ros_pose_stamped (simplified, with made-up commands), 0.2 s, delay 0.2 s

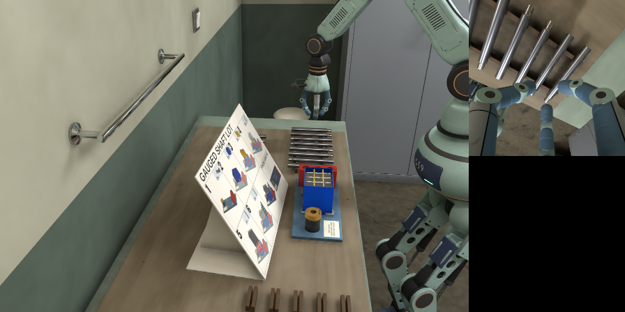R 333 -306 120, 0 1 -100, -30 -95 -1, 34, tips 0 -25 146, 22 13 147, -22 12 147. Base. Camera 873 1107 750, -15 -87 -47, -98 18 -3
pose: {position: {x: 0.3335, y: -0.3056, z: 0.1197}, orientation: {x: -0.988, y: 0.152, z: 0.001, w: 0.006}}
gripper: {position: 0.0341}
thumb: {thumb_x: 0.0000, thumb_y: -0.0250, thumb_z: 0.1463}
index: {index_x: 0.0219, index_y: 0.0126, index_z: 0.1467}
middle: {middle_x: -0.0216, middle_y: 0.0122, middle_z: 0.1465}
base: {forward: 0.0000, left: 0.0000, turn_left: 0.000}

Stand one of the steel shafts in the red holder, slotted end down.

pose: {position: {x: 0.3340, y: -0.3507, z: 0.0780}, orientation: {x: -0.986, y: 0.164, z: 0.002, w: -0.001}}
gripper: {position: 0.0342}
thumb: {thumb_x: 0.0000, thumb_y: -0.0251, thumb_z: 0.1463}
index: {index_x: 0.0220, index_y: 0.0127, index_z: 0.1466}
middle: {middle_x: -0.0217, middle_y: 0.0122, middle_z: 0.1465}
base: {forward: 0.0002, left: 0.0001, turn_left: 0.000}
